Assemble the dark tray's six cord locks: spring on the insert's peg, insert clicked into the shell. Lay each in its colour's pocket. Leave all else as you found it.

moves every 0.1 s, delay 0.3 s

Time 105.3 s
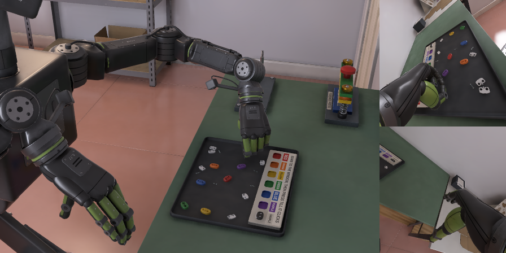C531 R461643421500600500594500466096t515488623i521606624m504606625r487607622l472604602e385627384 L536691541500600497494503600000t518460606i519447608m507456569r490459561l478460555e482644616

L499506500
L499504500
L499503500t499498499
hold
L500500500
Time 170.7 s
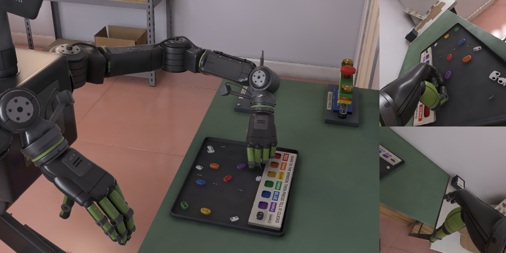C531 R461643421500600500594500466096t515488623i521606624m504606625r487607622l472604602e385627384 L540694534499600494514506599000t517463607i519443608m506457574r490460566l478461559e489649606

hold
hold
hold
hold
Lt500496500i500505500
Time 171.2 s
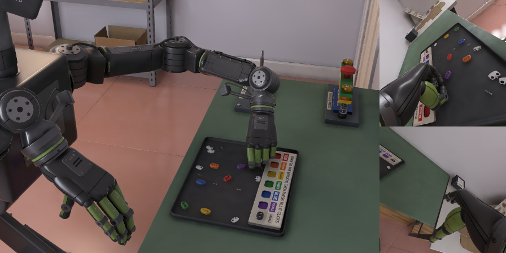C531 R461643421500600500594500466096t515488623i521606624m504606625r487607622l472604602e385627384 L540694534499600494514506599000t517462607i519443608m506457574r490460566l479461560e489649606

hold
Lt500496500
Lt500499499i500501499
Lt500498498i500502498m500500498r500499498l500500498
Li501503498m500500497r500500497
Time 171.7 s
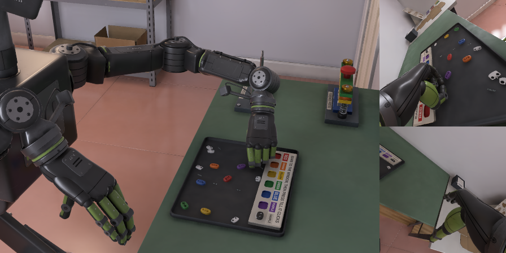C531 R461643421500600500594500466096t515488623i521606624m504606625r487607622l472604602e385627384 L540694534499600494514506599000t517459607i519446608m506457574r490460566l479461560e489649606

Lm500500497l500500497
Lm500500497r500500497
Lm500500497l500500498
Ll500499498
hold
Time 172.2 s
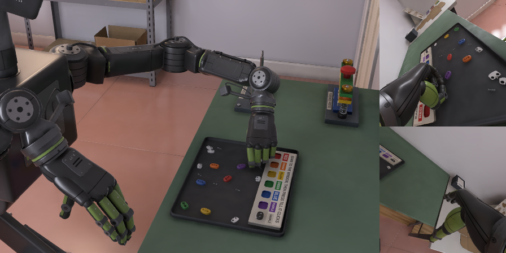C531 R461643421500600500594500466096t515488623i521606624m504606625r487607622l472604602e385627384 L540694534499600494514506599000t517459606i519447608m506457571r490460563l479461557e489649606

hold
hold
L500498501
Lt501498499i500502499r500499500
Lt500499500i500501500
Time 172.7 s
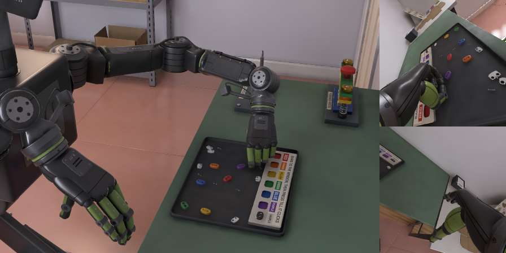C531 R461643421500600500594500466096t515488623i521606624m504606625r487607622l472604602e385627384 L540694534499600494514506599000t517459606i519447608m506457569r490460561l478460555e489649606

Lt500501500i500499500r500501500
Lt500504500i500497500r500501500
Li500496500
Lm500500502r500500502l500500501
Li499498500m500500504l500501503
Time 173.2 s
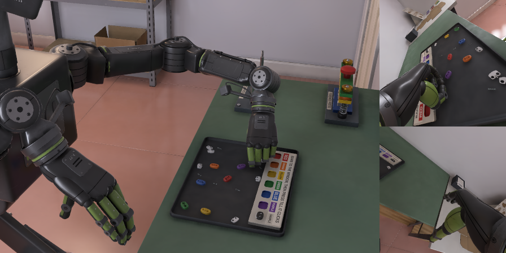C531 R461643421500600500594500466096t515488623i521606624m504606625r487607622l472604602e385627384 L540694534499600494514506599000t517460606i519446608m506457569r491460561l478460555e489649605

Lm500500504
Lm500500503r500500502l501501503
L499498500r500500502l500500502
Lm500499502
Lr499500502l500500501
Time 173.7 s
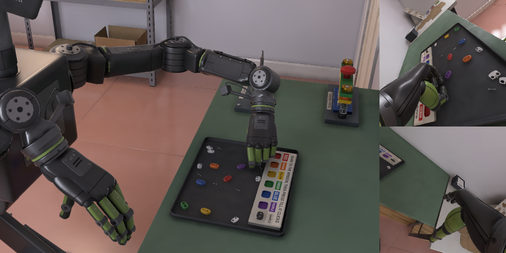C531 R461643421500600500594500466096t515488623i521606624m504606625r487607622l472604602e385627384 L540694534499600494514506599000t517463606i518442608m506457573r491460563l478461558e489649605

hold
hold
hold
hold
hold
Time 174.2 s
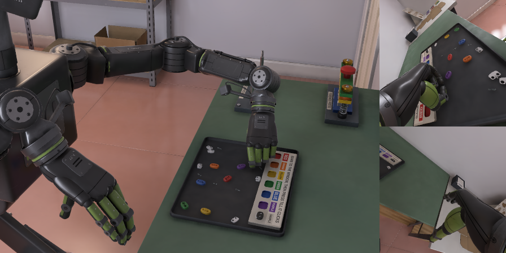C531 R461643421500600500594500466096t515488623i521606624m504606625r487607622l472604602e385627384 L540694534499600494514506599000t517463606i518442608m506456574r490460566l478461560e489649605

hold
L499498500
L499496500
L499492500
L500490501
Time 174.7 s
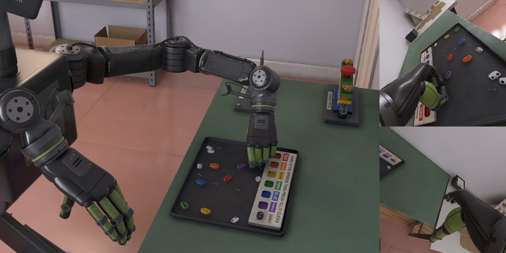C531 R461643421500600500594500466096t515488623i521606624m504606625r487607622l472604602e385627384 L540694534499600494514506599000t517463606i518442608m506456574r490460566l478461560e489649605

L505490501501500500500
L509492500503500500500
L507495499
hold
hold
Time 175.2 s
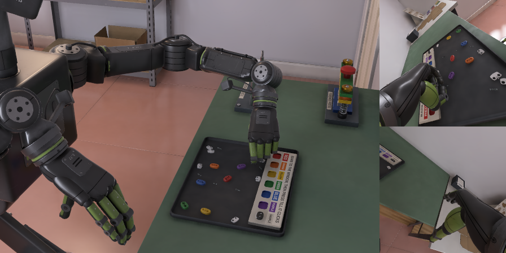C531 R461643421500600500594500466096t515488623i521606624m504606625r487607622l472604602e385627384 L542690535499600496514504599000t517463606i518442608m506456574r490460566l478461560e490647603

hold
Lt500498499i500503499m500500498r500499499l500500499
Lt500501500i500501500m500501500r500499500l501500500
Lt500498499i500502499m500500499r500500499l501500499
Li500502499m500500498r500500498l501500498
Lm500500497r500500497
Lt500501501i500500501m500500502r500500501l500500501
Lt500501501i500499501m500500502
hold
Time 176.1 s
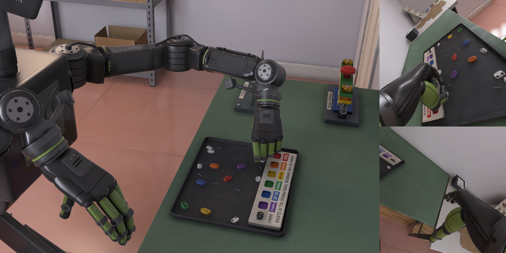C531 R461643421500600500594500466096t515488623i521606624m504606625r487607622l472604602e385627384 L543690534499600497514503599000t517462605i519445607m506456572r490460564l479461558e491647603

Lm500500501
hold
L498500500
L493504500499499500500e496498507
L488508500e493501511
L491508500e494504508
L496506500e497504503
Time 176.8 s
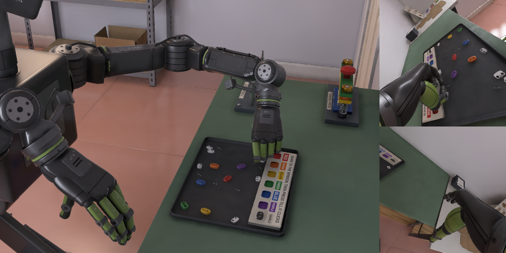C531 R461643421500600500594500466096t515488623i521606624m504606625r487607622l472604602e385627384 L543690534499600497514503599000t517463606i519444608m507457574r490460566l479461560e490646604

L499503500e499500501
L500502500e500500500
hold
hold
hold
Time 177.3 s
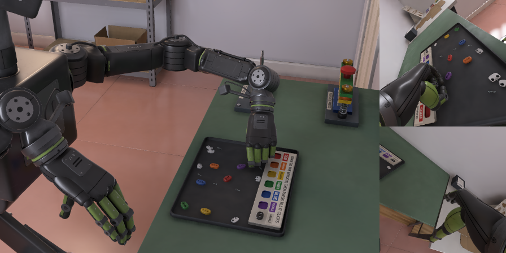C531 R461643421500600500594500466096t515488623i521606624m504606625r487607622l472604602e385627384 L540694534499600496513504599000t517463606i519444608m507457574r490460566l479461560e489647605

L499499500
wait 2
L499498501
L499497501
L500498500
L500500500
hold
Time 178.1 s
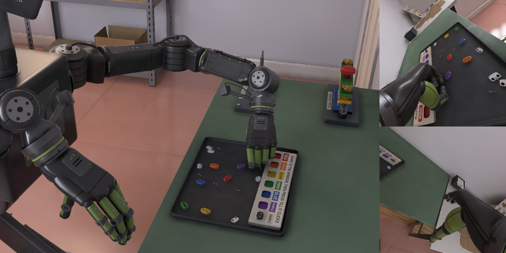C531 R461643421500600500594500466096t515488623i521606624m504606625r487607622l472604602e385627384 L540694534499600496513504599000t517463606i519444608m507457574r490460566l479461560e489647605

hold
hold
Lt500496500i500505500
hold
Lt500496500
Lt500501500i500501499
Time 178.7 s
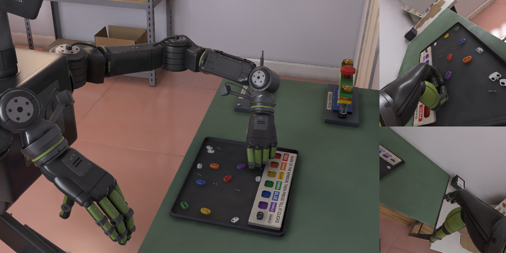C531 R461643421500600500594500466096t515488623i521606624m504606625r487607622l472604602e385627384 L540694534499600496513504599000t517462606i519444608m507457574r490460566l479461560e489648605

Lt501499499i501503498m500500498r500500499l500500499
Lm500500497r500500497l500500497
Lt500498499m500500497
Lm500500497r500500497
Lm500500497r500499498l501499498
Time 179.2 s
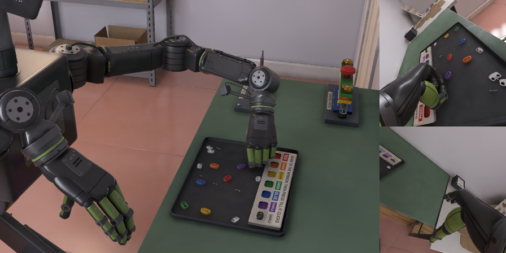C531 R461643421500600500594500466096t515488623i521606624m504606625r487607622l472604602e385627384 L540694534499600496513504599000t518461607i519447608m507457573r490460565l478461559e489648605

Lr500499498
L499497500
L499494500
L499490500499500499500
L499490501
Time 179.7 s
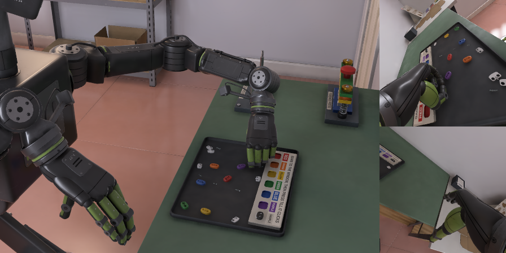C531 R461643421500600500594500466096t515488623i521606624m504606625r487607622l472604602e385627384 L540694534499600496513504599000t518461607i519447608m507457569r490459561l479460555e489647605

L499494501
hold
L499499500
hold
hold
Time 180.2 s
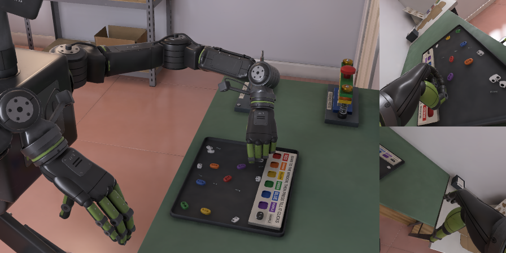C531 R461643421500600500594500466096t515488623i521606624m504606625r487607622l472604602e385627384 L540691534500600495513505599000t518461607i519447608m507457569r490459561l479460555e489647606

hold
hold
hold
hold
L497496488501502503500
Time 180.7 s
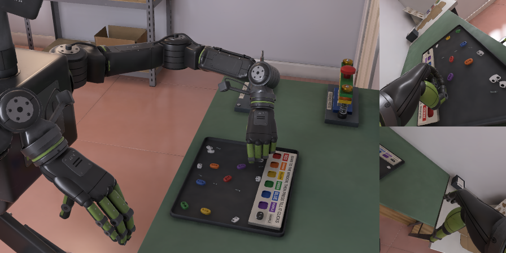C531 R461643421500600500594500466096t515488623i521606624m504606625r487607622l472604602e385627384 L540691534500600495514505599000t518461607i519447608m507457569r490459561l479460555e489647606

L495494475502505505500
L495497469502507505500
L495503472502506505500
L497503483501504503500
hold
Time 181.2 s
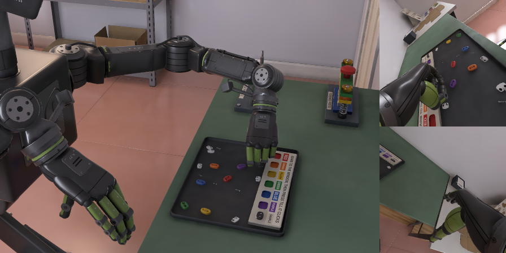C531 R461643421500600500594500466096t515488623i521606624m504606625r487607622l472604602e385627384 L538690526494600498520503598000t518461607i519447608m507457569r490459561l479460555e493647598

hold
L499499501
L499499500
hold
hold
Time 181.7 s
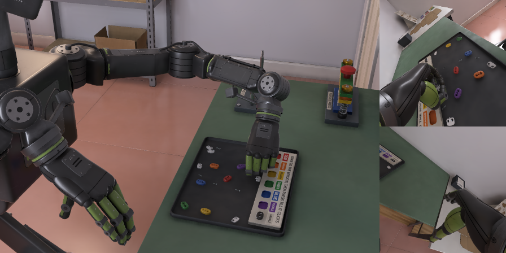C531 R461643421500600500594500466096t515488623i521606624m504606625r487607622l472604602e385627384 L537691521491600499523503597000t518461607i519447608m507457569r490459561l479460555e495647593

L498502496500493500500
L496504492500487500500
L496505494500490500500e497499507
L498505499
L499504500
L500503500
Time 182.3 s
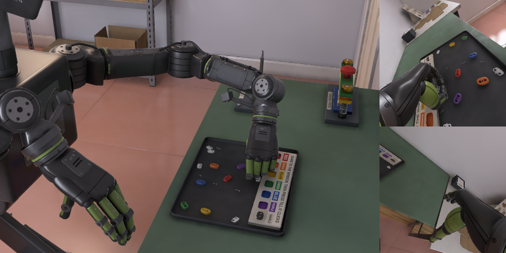C531 R461643421500600500594500466096t515488623i521606624m504606625r487607622l472604602e385627384 L536693519491600498511503599000t518461607i519447608m507457569r490459561l479460555e494647595

hold
L501499501
L501499501
L501499500
hold
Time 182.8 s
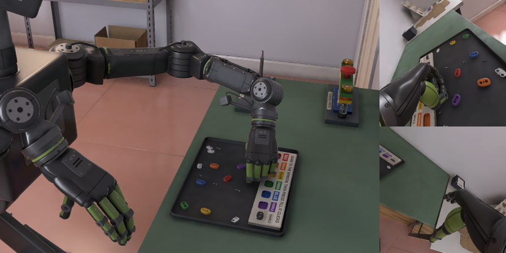C531 R461643421500600500594500466096t515488623i521606624m504606625r487607622l472604602e384626384 L537694519491600498510503599000t518461607i519447608m507457569r490459561l479460555e494648595

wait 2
L500499500
hold
L500499501
L501499501
hold
L500499500
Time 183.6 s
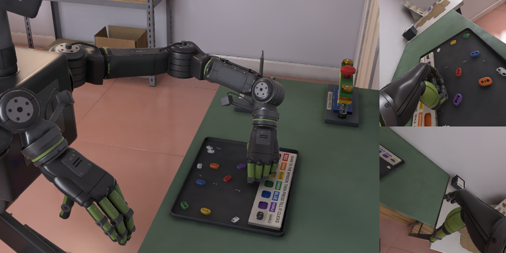C531 R461643421500600500594500466096t515488623i521606624m504606625r487607622l472604602e385626384 L537694519491600498510503599000t518461607i519447608m507457569r490459561l479460555e494648595

L500499500
L501499500
L501499500t501497498i500502499
L501499500
hold
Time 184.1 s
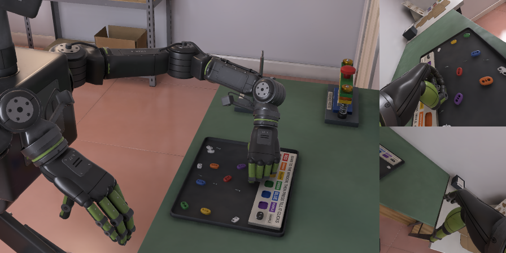C531 R461643421500600500594500466096t515488623i521606624m504606625r487607622l472604602e385626384 L538694519491600498510503599000t518461607i519447608m507457569r490459561l479460555e495648594

hold
hold
L501499500500502500500t500496498i500504498m500499499r500499499l500500499
L502499500500505500500t500495497i501505497m500500497r500499498l500500498
L502499499500506500500r500499497
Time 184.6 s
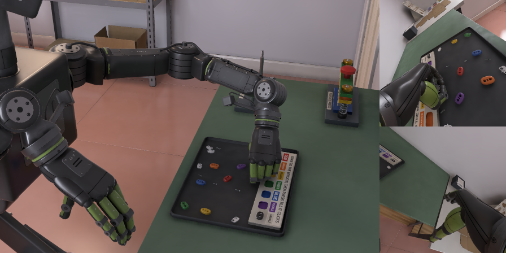C531 R461643421500600500594500466096t515488623i521606624m504606625r487607622l472604602e384626384 L539694518491600498510503599000t518460606i519447608m507457569r490459561l479460555e495648594

L502499500500505500500m500500497l500499498
L502498500500503500500m500499497r500499497l500499498
L502498500
L501499500
hold
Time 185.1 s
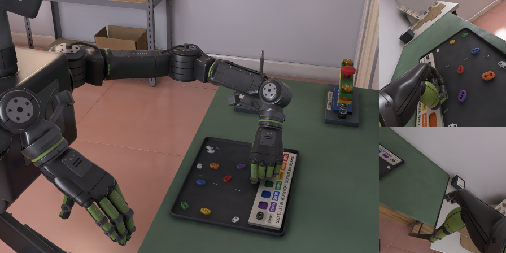C531 R461643421500600500594500466096t515488623i521606624m504606625r487607622l472604602e384626384 L540694518491600499518503598000t518460606i519447608m507456565r490458558l478459553e496648590

hold
hold
L498499500
L497499501
L496499502
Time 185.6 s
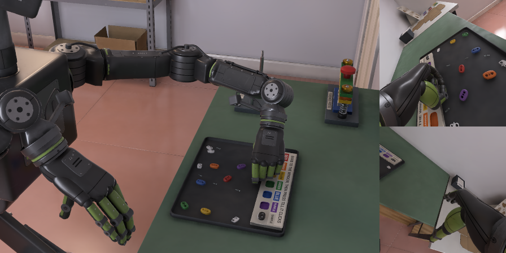C531 R461643421500600500594500466096t515488623i521606624m504606625r487607622l472604602e384626384 L541694518491600499519503598000t518460606i519447608m507456563r490458557l478459552e496648589

L496499502
L495498502
L495499502
L495499501
L496499501
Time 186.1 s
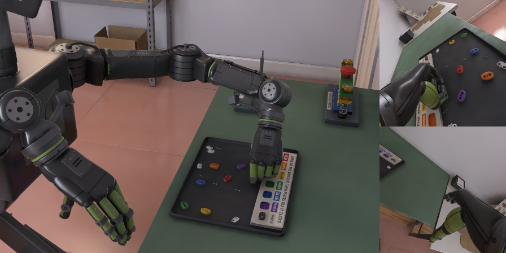C531 R461643421500600500594500466096t515488623i521606624m504606625r487607622l472604602e384626384 L539694518491600499519503598000t518460606i519447608m507456563r490458557l478459552e496648591

hold
hold
hold
Lt500498499i500503499
Lt500501500i500501500
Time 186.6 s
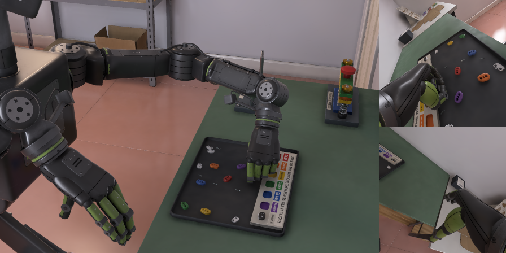C531 R461643421500600500594500466096t515488623i521606624m504606625r487607622l472604602e384626384 L538694519491600499518503598000t518460606i519447608m507456563r490458557l478459552e495648592

Lt500502500i500498500
Lt500504500i500495500
Lt500511501i499487500m500501504r500501502l500501502
Lt500509500m500500506r500501504l501502503
Li499493499m500500506l501502504
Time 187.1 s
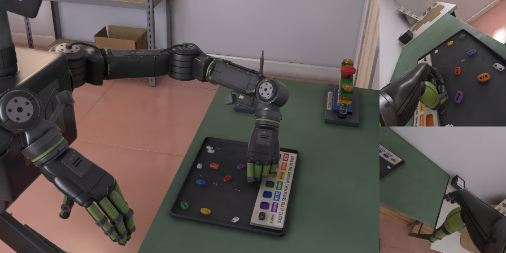C531 R461643421500600500594500466096t515488623i521606624m504606625r487607622l472604602e384626384 L538694519491600499519503598000t518462606i519446608m507456563r490458557l478459552e495648592

Lm500500506r500503504l501502503
Lm500501505r500501505l501501503
Ll500500502
Lr500499503l500500502
Lt499500500
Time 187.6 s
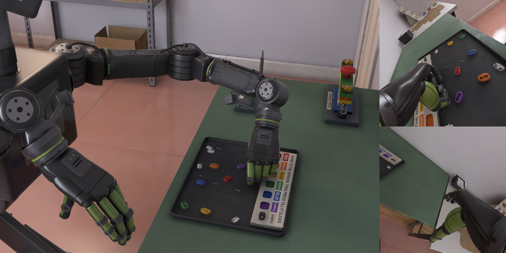C531 R461643421500600500594500466096t515488623i521606624m504606625r487607622l472604602e384626384 L538694519491600499519503598010t518471606i518435607m507457572r490461562l479461556e495648592

Lr500500501l500500502
L502498500499504497500
L506497499498511493500
L507498498498512492500
L503500499
L500501501
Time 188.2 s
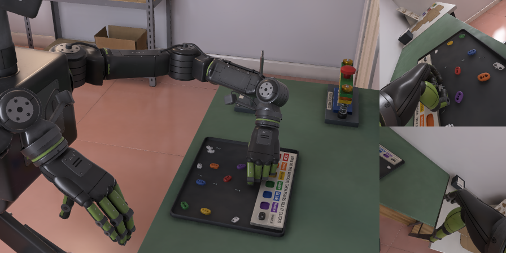C531 R461643421500600500594500466096t515488623i521606624m504606625r487607622l472604602e384626384 L539694519494600498523503597010t517471606i518435607m507457574r490460566l479461559e496648591

L499500501500500500500
hold
hold
Lt500495500i500505500
hold
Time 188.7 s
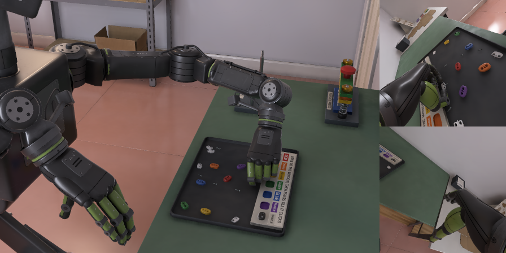C531 R461643421500600500594500466096t515488623i521606624m504606625r487607622l472604602e384626384 L540694518499600497531503595010t517471606i518435607m507457574r490460566l479461560e496649590

hold
Lt500499500i500502500
Lt500501499i500502499
Lt501498498i501504498m500500497r500500497l501500498
hold
Lt501496498i501505498m500500497l501500497
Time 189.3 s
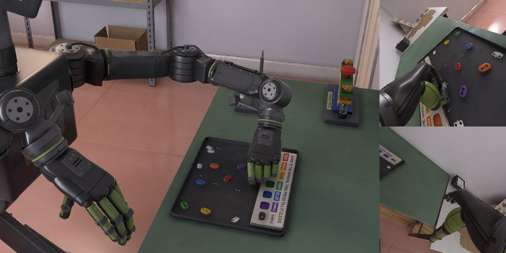C531 R461643421500600500594500466096t515488623i521606624m504606625r487607622l472604602e384626384 L540694518499600497531503595005t517468607i518439608m507457574r490460566l479461560e496649590

Lt500496498m500500497r500500497l501500497
Lm500500497
Lt500496498m500500497r500500497l500500497
Lm500500497r499500497
L500497500
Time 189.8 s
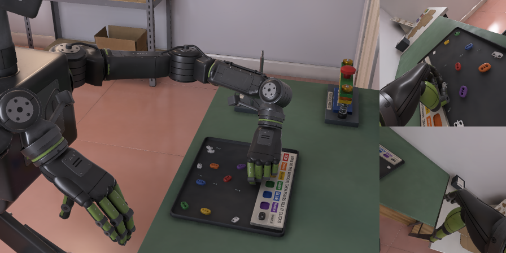C531 R461643421500600500594500466096t515488623i521606624m504606625r487607622l472604602e384626384 L540694518499600497531503595004t518468606i518440608m507457568r491460561l480461555e496649590

L500494500m500500497r500499497l500499498
L499490501
L498489502500497500500
L498492503500491500500m500499499r499499499l500499499e496495512
L497495505500483500500e492493522
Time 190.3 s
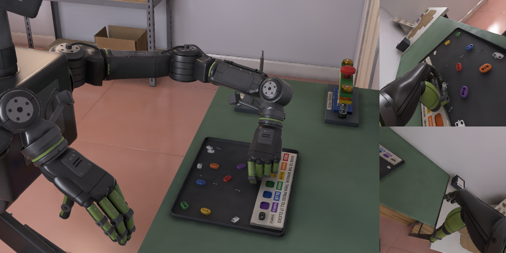C531 R461643421500600500594500466096t515488623i521606624m504606625r487607622l472604602e384626384 L540692518499600497531503595004t518468606i518440608m507457565r490459557l479460552e496648590

L495495508499475500500
L493494510499469500500m500499499r500498499l500499499
L493494510499467500500
L494495509499468500500
L494495509499468500500
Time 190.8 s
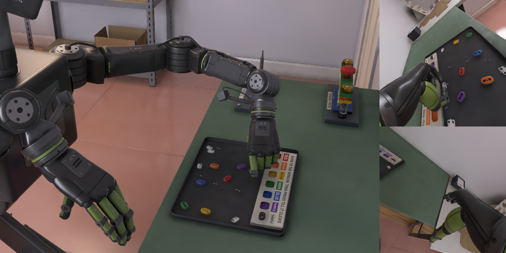C531 R461643421500600500594500466096t515488623i521606624m504606625r487607622l472604602e385627384 L538689522500600497489503599005t518468606i518440608m507455563r490458556l478459551e491645602

L493496509500467500500
L493496509500467501500
L494497508499468501500e495492507
L495498508500468500500
L494499509500467500500
